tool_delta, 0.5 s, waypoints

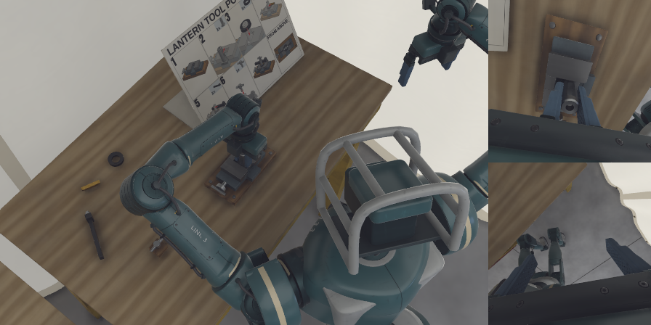R 423 953 814, 0 100 0, 91 0 42, 110. L 1 1166 707, 1 100 0, 81 -1 -59, 22. Base. Camera 2096, 0 86 51, 100 0 0

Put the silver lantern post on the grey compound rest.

R500500500 L500491500500500500491 B500500500
